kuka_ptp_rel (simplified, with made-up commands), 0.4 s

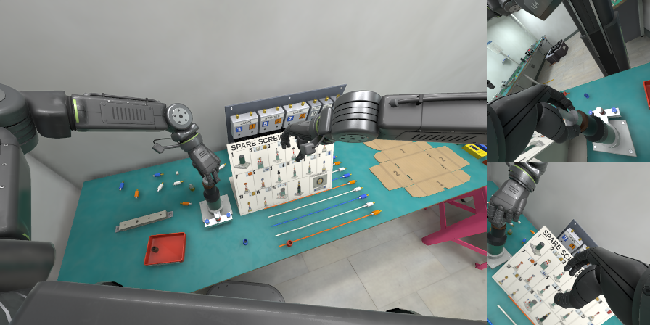R joints 114 49 -115 128 67 -52 59, 461 -100 331, 0 0 -100, 86 50 0, 40, tips 12 13 105, 20 66 105, 5 65 105, -8 34 56, -18 33 50. L joints 101 43 -123 100 135 -59 -94, 425 142 222, 1 1 -100, 60 80 1, 21, tips 13 -23 104, 20 -57 105, 5 -56 105, -8 -33 52, -17 -33 47. Torso joints 787. Base. Head 4 52. Camera 129 6 700, 61 5 -79, 8 -100 0

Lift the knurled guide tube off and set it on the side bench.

R: PTP_REL {A1 -0.13, A2 -0.18, A3 -0.05, A4 -0.17, A5 -0.10, A6 0.07, A7 0.06}
R: GRIP(39.8)
L: PTP_REL {A1 3.83, A2 9.02, A3 -4.77, A4 15.69, A5 -36.67, A6 23.07, A7 63.26}
L: GRIP(6.4)
L: SET_ring({ring_x 0.1, ring_y 0.1, ring_z -1.2})
L: SET_little({little_x -0.5, little_y 0.0, little_z -1.2})
